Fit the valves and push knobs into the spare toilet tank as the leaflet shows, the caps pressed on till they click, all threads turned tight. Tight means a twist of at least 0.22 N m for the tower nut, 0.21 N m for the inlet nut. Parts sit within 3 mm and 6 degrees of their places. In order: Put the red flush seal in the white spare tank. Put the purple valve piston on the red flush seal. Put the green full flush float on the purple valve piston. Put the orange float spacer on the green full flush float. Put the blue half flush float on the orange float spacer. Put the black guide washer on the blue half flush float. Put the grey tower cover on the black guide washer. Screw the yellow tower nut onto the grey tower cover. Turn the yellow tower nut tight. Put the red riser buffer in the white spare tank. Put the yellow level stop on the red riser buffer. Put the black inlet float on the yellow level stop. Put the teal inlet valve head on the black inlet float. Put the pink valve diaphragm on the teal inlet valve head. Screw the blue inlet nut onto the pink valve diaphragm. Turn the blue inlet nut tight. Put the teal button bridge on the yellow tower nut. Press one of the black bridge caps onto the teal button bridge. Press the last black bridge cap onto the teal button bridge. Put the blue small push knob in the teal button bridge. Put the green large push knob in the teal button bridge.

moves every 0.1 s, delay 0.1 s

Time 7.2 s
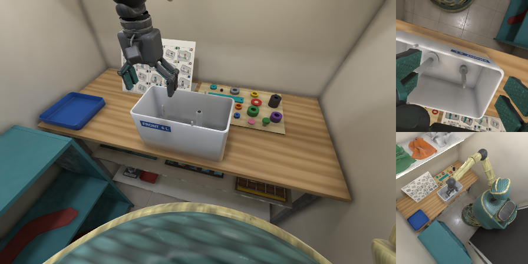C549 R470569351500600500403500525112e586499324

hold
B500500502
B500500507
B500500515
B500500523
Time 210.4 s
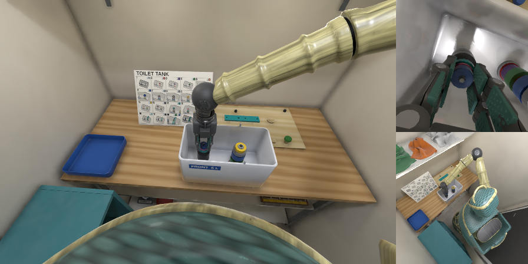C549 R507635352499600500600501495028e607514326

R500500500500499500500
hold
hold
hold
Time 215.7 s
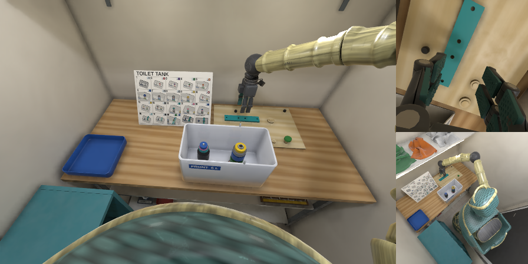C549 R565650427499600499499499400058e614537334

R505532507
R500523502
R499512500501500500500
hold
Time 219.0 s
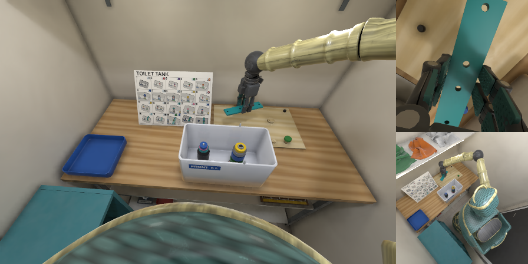C549 R559637413500600501537500407043e621525325

R488482475499482500500
R489482475499482500500
R488483476499482500500
R488483476500482501500
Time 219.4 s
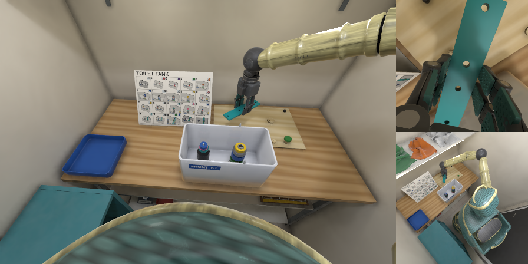C549 R554629402500600500561500421043e624519319

R488483475500482501500
R488484474499482500500
R488485474499482500500
R485488468497479500500
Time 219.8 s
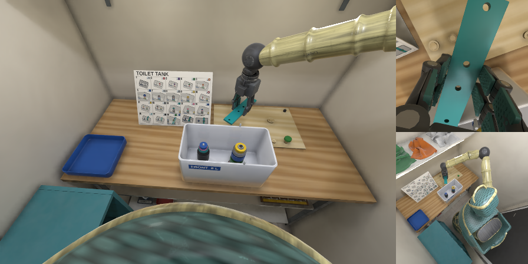C549 R550623394500600503576502435044e627516314

R485490461496477499500
R486491461498477499500
R487492468499479500500
R487494473499482500500
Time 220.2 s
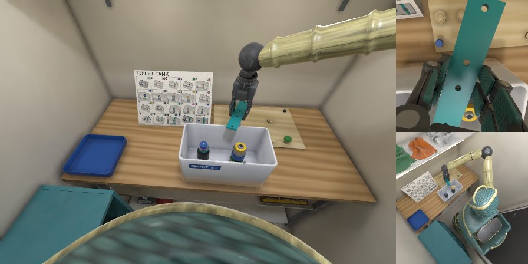C549 R543618379500600501593500464044e630513311

R486496473499482500500
R485495471499483500500
R486496470499486500500
R488500474500490500500
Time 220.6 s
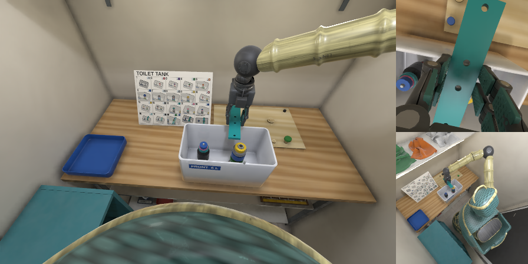C549 R538616367500600500599500488044e631511308

R490504481
R494505488
R497503495
hold
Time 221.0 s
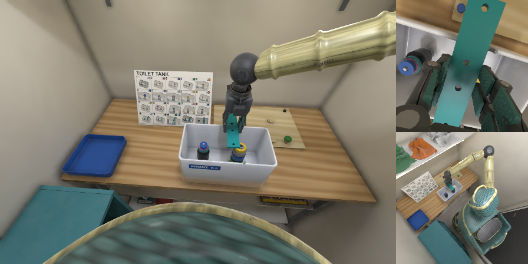C549 R535617361500600501600500492044e631510308

R500500500
hold
R502500497
R507501491
R512502486
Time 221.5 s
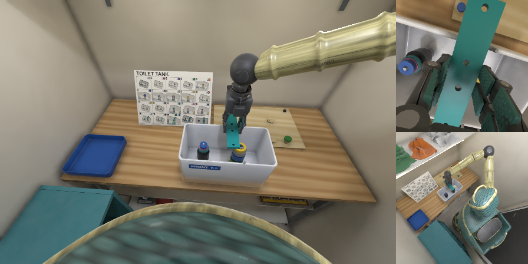C549 R536618360500600500600500492044e632510306

R515502483
R515502483
R513501484499501500500
R510502487e512504490
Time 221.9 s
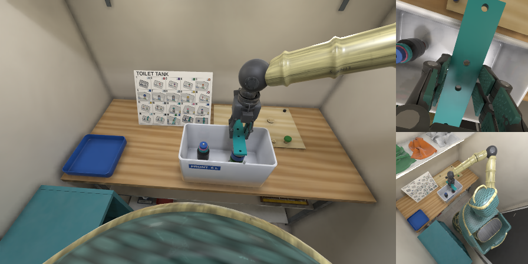C549 R542619353500600501600500492044e638510300

R507504492
R504506496
R501509498
R500509499
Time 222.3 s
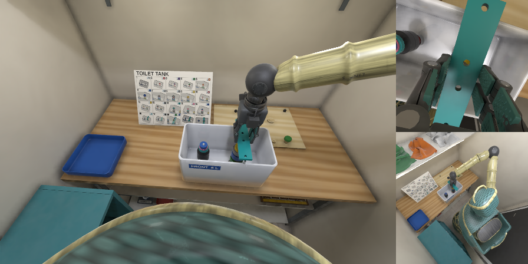C549 R545620350500600502600500492044e641511299

R500507499
hold
hold
R500496500
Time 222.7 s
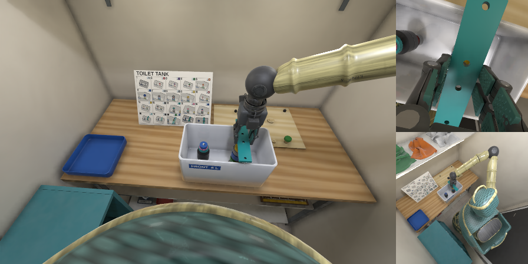C549 R545621350500600501600500491044e641511299

R498488502
R492488509
R486494515
R482499519
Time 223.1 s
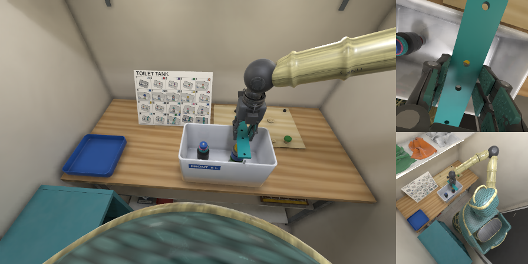C549 R542617353500600500600500491044e638510301

R483500520
R486500517
R489499513
R493499507
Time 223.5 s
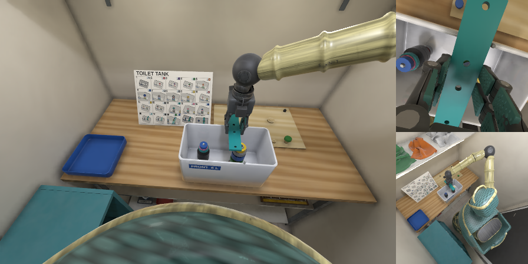C549 R536617360500600499600500491044e632510306

hold
hold
hold
R505501494
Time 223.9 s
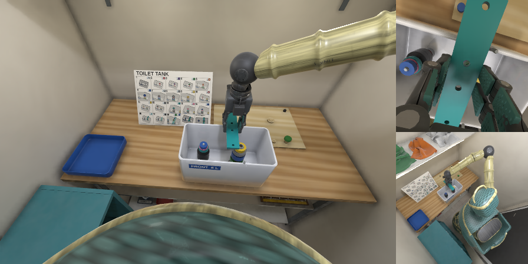C549 R535617361500600500600500491044e631510308

R510502487
R513502482
R515502481500499500500
R514503482
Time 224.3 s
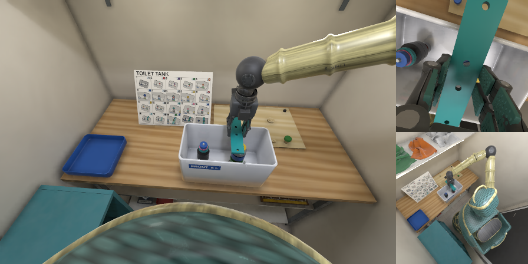C549 R540618355500600500600500492044e636510302

R512503484
R509503488
R505504493
R502507497e503506502
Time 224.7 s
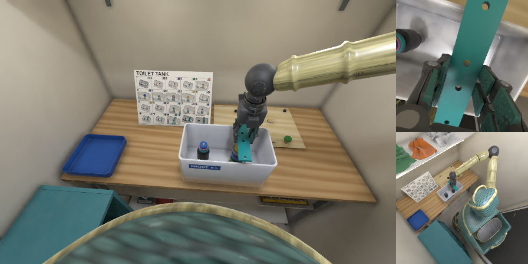C549 R544620349500600500600500492044e640510299

R500508500
R500506500
hold
R500500501
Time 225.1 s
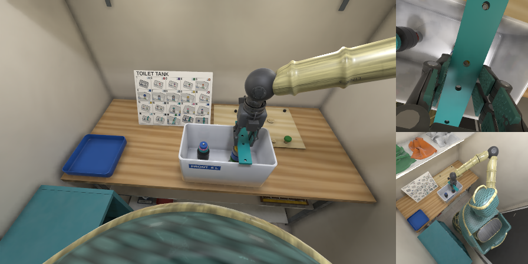C549 R545623349500600500600500492044e641512299

hold
R500500501
R500505501
R500510501
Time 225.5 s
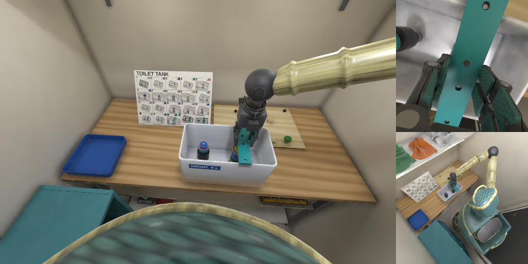C549 R545623349500600500600500492044e641512300

R500508501
R499503501
hold
hold
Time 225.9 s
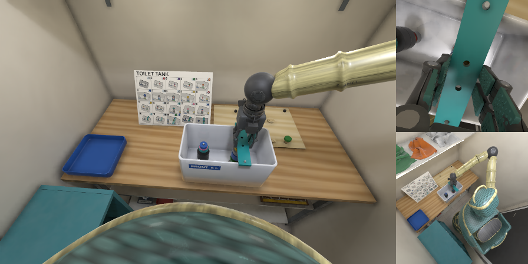C549 R545625349500600500600500492044e641513301

R500500500
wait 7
R500500500500500500511
hold
hold
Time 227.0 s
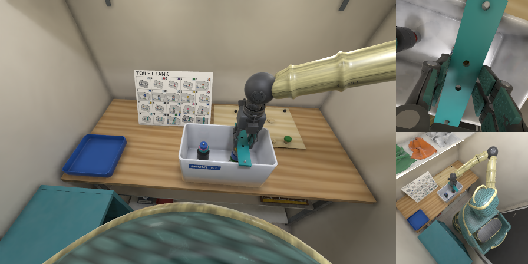C549 R545625349500600500600500492051e641513300

hold
R500497501
R502488504500498500500
R508481510500495500500
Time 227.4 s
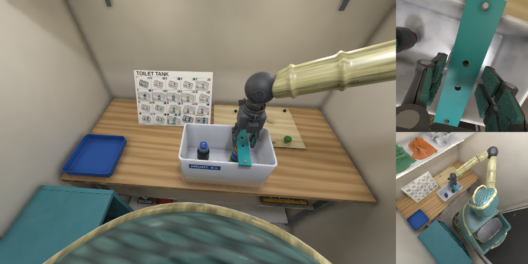C549 R545623349500600500600500493055e641513299

R520484522500490500500
R531492533500485500477
R538499539500483499500
R539501540500483499500
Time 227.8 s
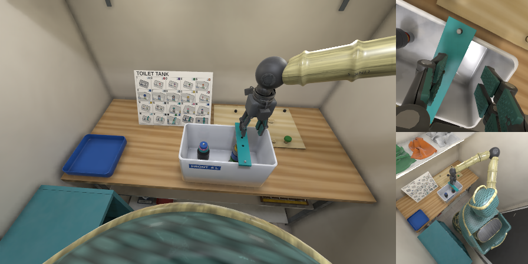C549 R555619360499600500600501510047e646515296

R538501540500483500500
R537501540500482500500
R538504540501482499500e509520503
R538507540501483499500
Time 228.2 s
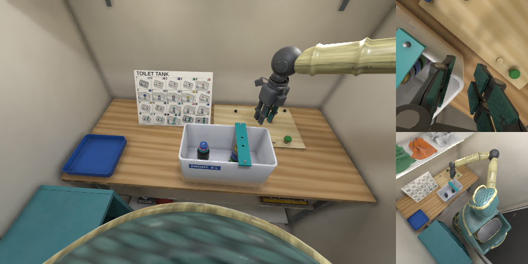C549 R574619380500600499592501538032e652525296

R538509540501483499500
R537511539501483499500
R536514539500482499500
R536517539500482500500
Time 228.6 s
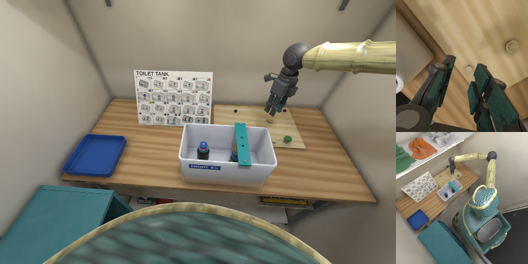C549 R588623395500600500582500558032e653531299

R536518539501483500500
R536518538501483499500
R535517538501482499500
R535517539501482499500
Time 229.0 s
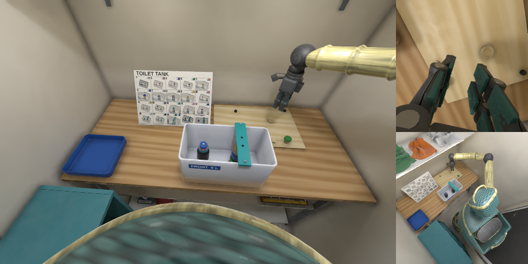C549 R606632413499600499561501579032e651543307

R535517539501483499500
R536518538501483499500
R536518539501482499500
R535518539501482500500
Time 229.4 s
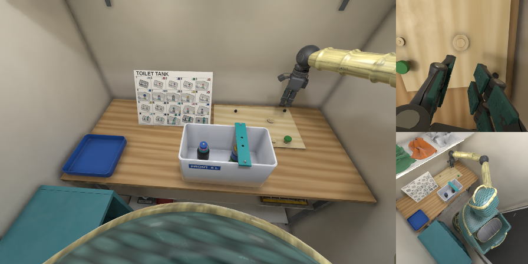C549 R622639430500600499538501592032e646553316

R533521538501483500500
R531525535501484499500
R524531528501486498500
R516535520501490498500
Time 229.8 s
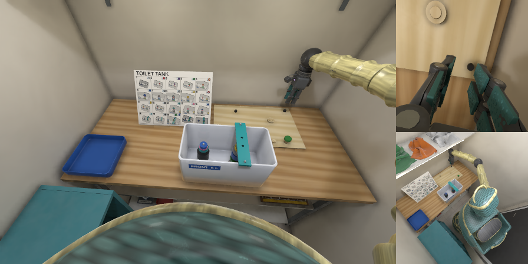C549 R635650444499600499516501599032e636567327

R508531511501495499500
R502523505
R500512501
hold
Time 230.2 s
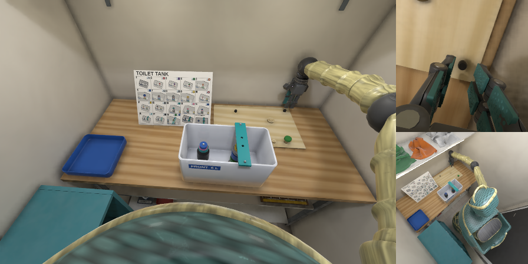C549 R638660447499600499511501599032e632575330

hold
hold
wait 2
R499499500
R498499500
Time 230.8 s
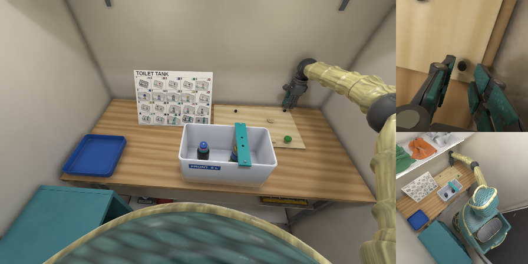C549 R638660447500600500511500599032e632575330

hold
hold
R500501500
R500508500
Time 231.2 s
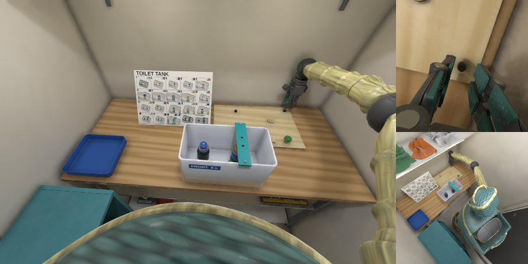C549 R637660447500600500511500599032e632575330

R499517500
R499521500
R500520500
R500512500
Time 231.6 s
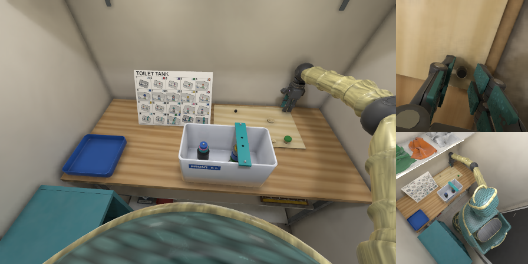C549 R637669447500600500511500599032e630580331

R499505500
hold
hold
R500500499500500500476
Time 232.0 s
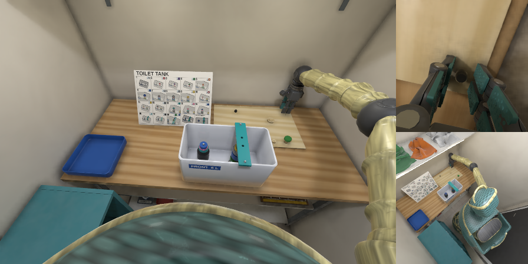C549 R637670447500600500511500599032e630581332

hold
R500499500
hold
R499498500
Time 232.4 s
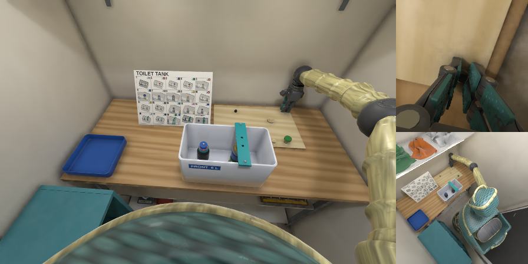C549 R637670447500600500511500599014e630581331

R500489500
R500476499
R497463498500502500500
R493456495500506500500
